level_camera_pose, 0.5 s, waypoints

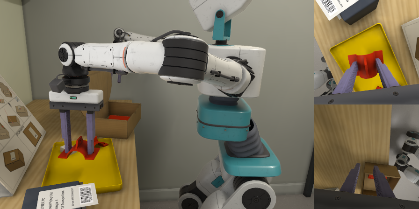R -222 232 1288, -5 93 -37, 99 -1 -14, 38. L -207 306 614, -1 100 -1, -100 -1 4, 52. Base. Camera 1201, 1 27 96, 100 -3 0
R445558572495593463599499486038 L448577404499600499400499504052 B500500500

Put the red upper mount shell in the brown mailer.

L449574434499600499417500556046
